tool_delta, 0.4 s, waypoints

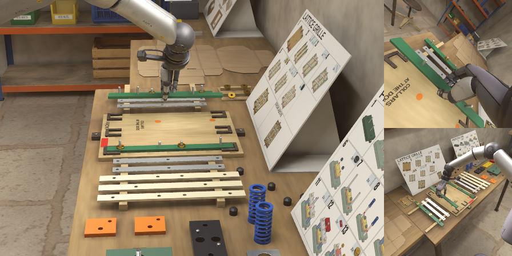R -64 552 1484, -11 99 -1, -7 0 100, 17, tips 13 25 104, 17 54 105, 3 55 105, -10 55 102. Base. Camera 628, 0 40 92, 100 -1 0

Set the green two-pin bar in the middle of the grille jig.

R494408523501501498485t501518494i500488496m500495498r500498499 B500500500
